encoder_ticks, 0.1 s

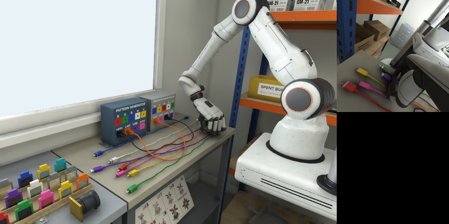R joints 15 37 104 -38 88 149, 438 -177 -1, 0 -8 -100, -100 3 0, 2, tips 24 49 155, 26 83 156, 9 62 105, -14 58 93, -30 56 84. Torso joints 486. Base. Camera 6 783 427, 56 -77 -30, -79 -60 6
2221,2470,3237,1613,3055,3744,2,24,49,155,26,83,156,9,62,105,-14,58,93,-30,56,84,486,0,0,2048

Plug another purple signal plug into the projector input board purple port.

2222,2469,3241,1615,3050,3746,4,24,49,155,25,87,159,9,62,105,-14,58,93,-30,56,84,486,0,0,2048
